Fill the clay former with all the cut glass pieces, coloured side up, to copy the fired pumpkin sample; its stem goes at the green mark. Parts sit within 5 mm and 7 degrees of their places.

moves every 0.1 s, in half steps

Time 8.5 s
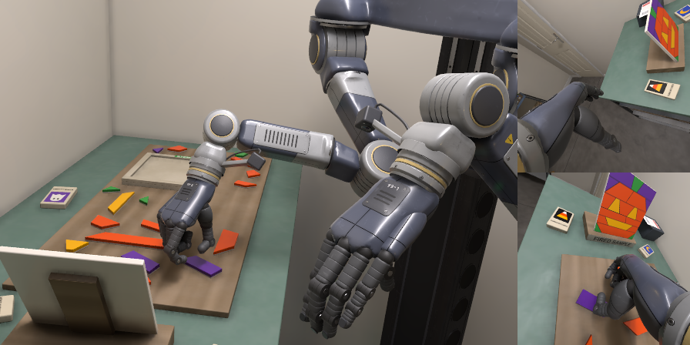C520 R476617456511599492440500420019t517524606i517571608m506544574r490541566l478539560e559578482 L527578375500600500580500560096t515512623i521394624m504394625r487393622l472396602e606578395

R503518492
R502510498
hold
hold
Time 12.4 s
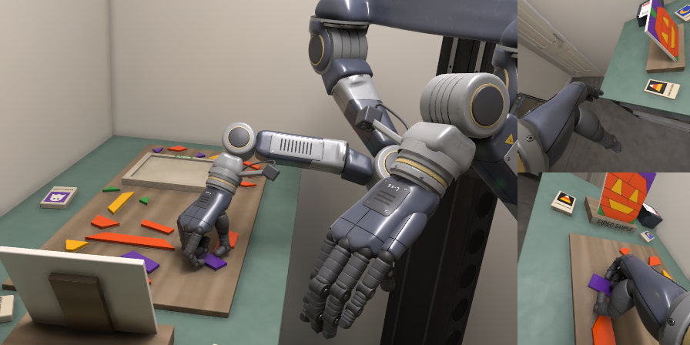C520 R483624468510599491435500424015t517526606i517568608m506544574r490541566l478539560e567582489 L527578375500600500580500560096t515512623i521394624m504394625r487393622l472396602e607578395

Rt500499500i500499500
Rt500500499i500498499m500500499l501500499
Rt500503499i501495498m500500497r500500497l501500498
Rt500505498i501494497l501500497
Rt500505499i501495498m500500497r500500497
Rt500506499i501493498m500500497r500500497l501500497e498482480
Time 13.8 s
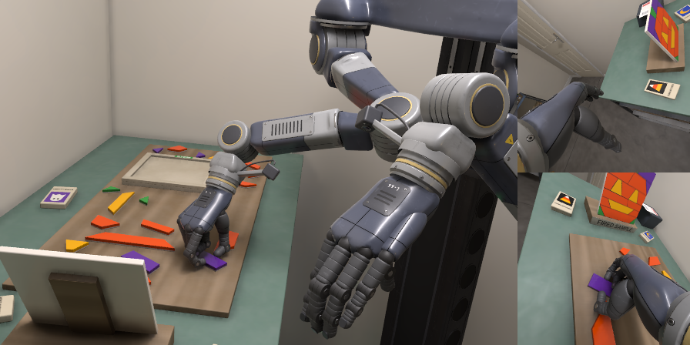C520 R482624468510599491435500424014t517526607i517566608m506544564r490541557l479540552e560554469 L527577375500600500580500560096t515512623i521394624m504394625r487393622l472396602e606578395

Re458426474
Re454428480
Rr500502499l500501499e449428485
Re451430489
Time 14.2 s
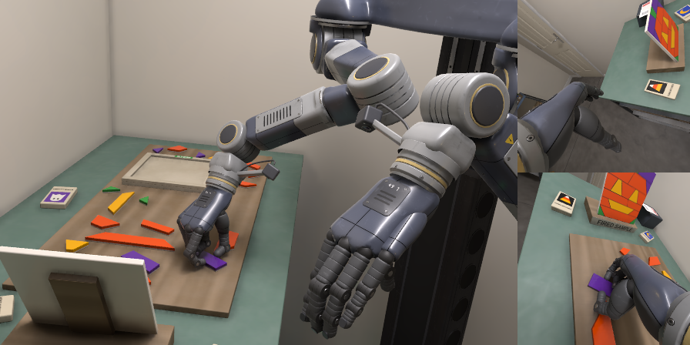C520 R482624468510599491435500424014t517526607i517566608m506545563r490543556l478541551e550537464 L527578375500600500580500560096t515512623i521394624m504394625r487393622l472396602e606578395

R502496502
R502488502
R500476502e510492499
R499464506
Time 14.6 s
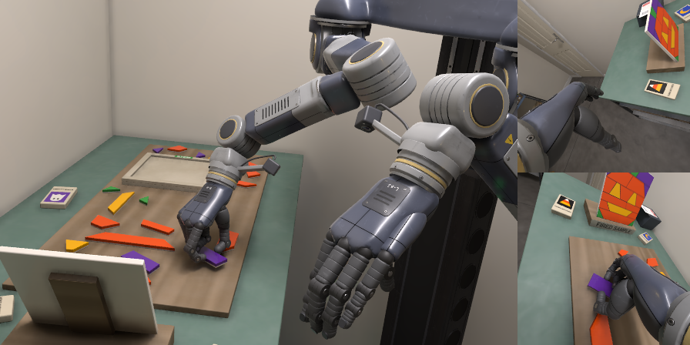C520 R482621468510599491435500424014t518526607i517566608m506545563r490543556l478542551e548531464 L527578375500600500580500560096t515512623i521394624m504394625r487393622l472396602e607578395

R497462536500496500500
R493466572500492500500e454508498
R487476601500488498500e420528501
R485484619498484498500e391548508
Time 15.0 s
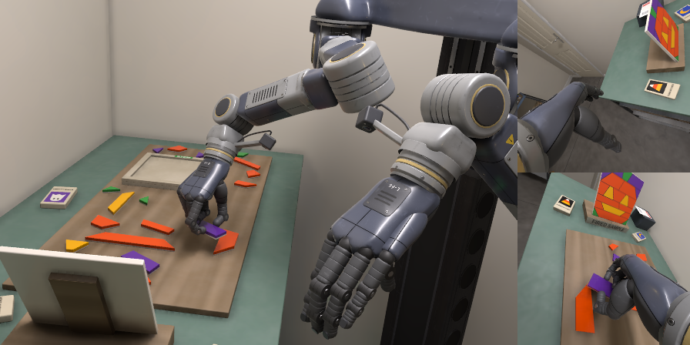C520 R480614485511599492441500419014t518526607i517566608m506545563r490543556l478542551e539533464 L527578376500600500580500560096t515512623i521394624m504394625r487393622l472396602e607578395

R486488627498482500500e371552522
R486490627500484500500e364548542
R488494627500484498500e364550558
R488496627500482498500e362538578
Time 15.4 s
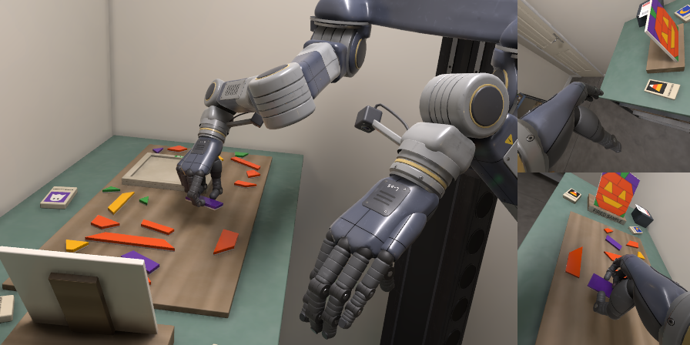C520 R477612512512599493452500413014t518526607i517566608m506545563r490543556l478542551e510544471 L527578375500600500580500560096t515512623i521394624m504394625r487393622l472396602e607578395

R486498627500482498500e361504596
R486498627498484500500e365474610
R486498627498484500500e380458628
R486500627500484500500e404454632
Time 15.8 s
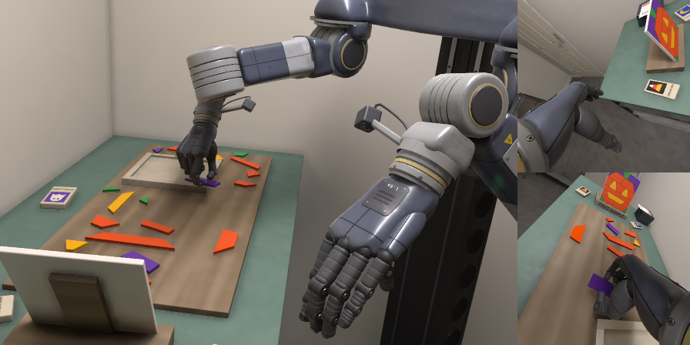C520 R474612539513599494463499407014t518526607i517566608m506545563r490543556l478542551e481541495 L527578376500600500580500560096t515512623i521394624m504394625r487393622l472396602e607578395

R486500627502482500500e425450640
R488500627502482500500e443444641
R488502627502484500500e464466633
R487504625502484500500e481494623
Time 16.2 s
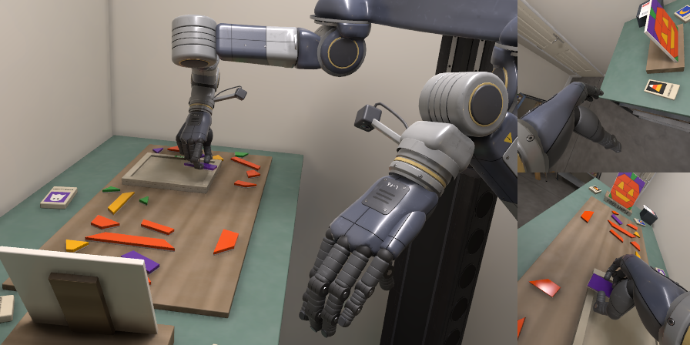C520 R470613567514599496476499403014t518526607i517566608m506545563r490543556l478542551e468531526 L527577376500600500580500560096t515512623i521394624m504394625r487393622l472396602e607577395

R489506623500484500500e495500624
R489508621502484500500e503506619
R491510602502486500500
R493514574502490500500
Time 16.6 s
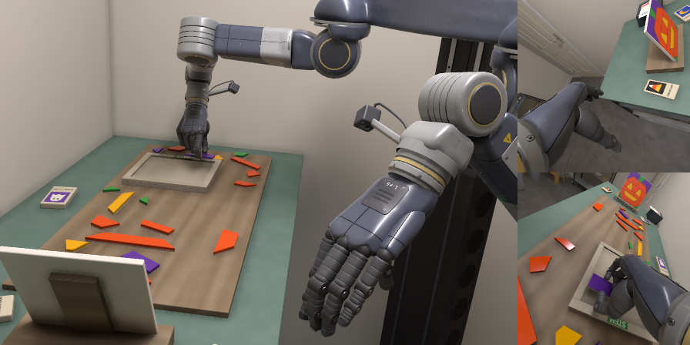C520 R467615591514599497487499401014t518526607i517566608m506545563r490543556l478542551e468533551 L527577376500600500580500560096t515512623i521394624m504394625r487393622l472396602e606578395

R496510540
hold
hold
hold
